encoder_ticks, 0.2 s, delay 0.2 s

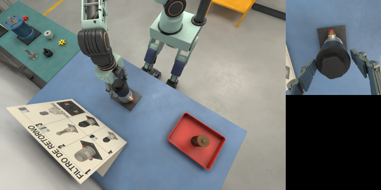R joints 51 48 79 94 -48 79 -60, 529 -15 161, 0 0 -100, -100 -6 0, 85. Torso joints 289. Camera 673 250 721, -26 -24 -93, -52 85 -8
2631,2591,2949,3113,1506,2951,1370,85,289

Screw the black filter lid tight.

2644,2684,3045,3112,1412,3026,843,45,290
